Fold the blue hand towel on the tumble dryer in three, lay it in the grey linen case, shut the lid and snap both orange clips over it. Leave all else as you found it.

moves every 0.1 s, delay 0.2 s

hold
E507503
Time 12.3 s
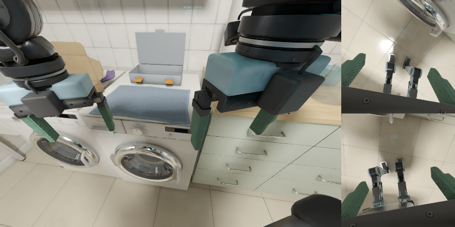C539 R523539283501600499597500526110e596505297 L447550297500600501597500526110e387510252 E485539

E523509
E536515
E534514
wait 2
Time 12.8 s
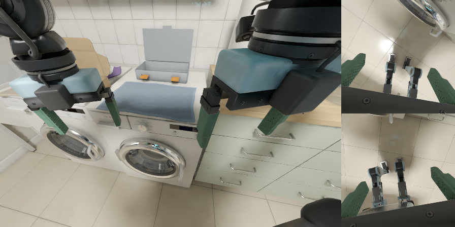C540 R526539282501600499598500521110e599504293 L451549300500600501598500521110e388509258 E488541

hold
hold
hold
hold
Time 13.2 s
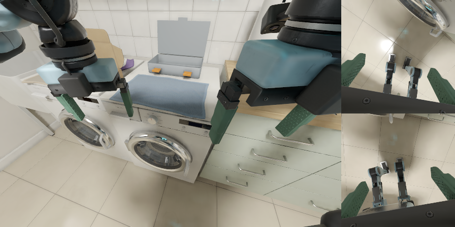C542 R531538280500600499599500511110e605504283 L458548304500600501599500511110e391509269 E493543

hold
R500497500e497506506 L500497500e500505503
R500491499e491513516 L500490500e501511508
R500483500e486514520 L500483500e503510510
R500477500501500500500e483510519 L500477500501500500500e505505509
R501474500e484502514 L500474499e506501508
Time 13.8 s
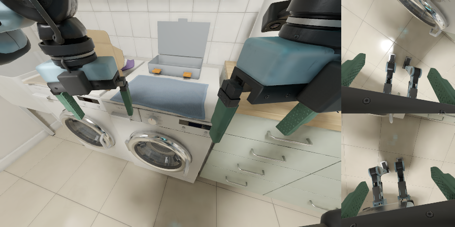C543 R531537280500600499599500511110e603509287 L458548305500600501599500511110e391513271 E493543

R500476500e491491505 L501475500e506495506
R500480500e497484499 L500479500e505493504
R500482500e500482497 L500482500e504493503
R500482500e501482497 L500482500e504492502
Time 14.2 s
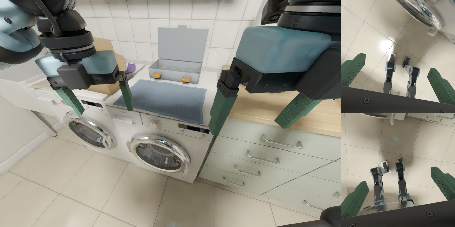C542 R531535282500600500599500511110e597517294 L457546307500600502599500511110e393521276 E493543

R500483500e501482497 L500483500e504491502
R500484500e502482497 L500485501e503489500
R500489501499500500500e502485497 L500490501e501489499
L500497501499500500500
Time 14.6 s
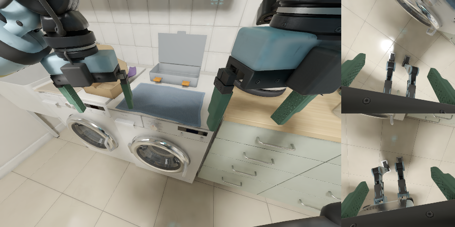C542 R530536285500600500599500512110e597518295 L457546309500600501599500511110e395527280 E493543

hold
hold
hold
hold
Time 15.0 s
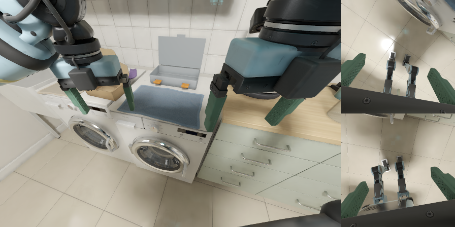C542 R530538286500600499599500512110e598519296 L457549311500600500599500511110e395528281 E493543

B501500499
B506503495
B515507489
B526511482
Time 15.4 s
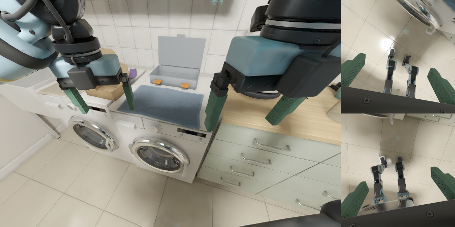C542 R530538286500600499599500512110e598519296 L457549311500600500599500511110e395528281 E493543

B536514475
B544518469
B551520464
B556522460
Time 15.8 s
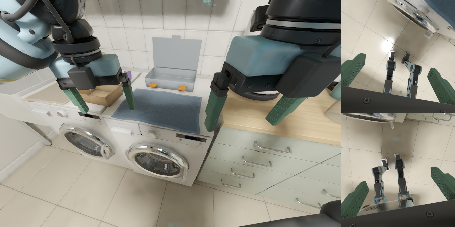C542 R530538286500600500599500512110e598519295 L457549311500600501599500511110e395528277 E493543

B560524457
B563525455
B564525454
B563524455
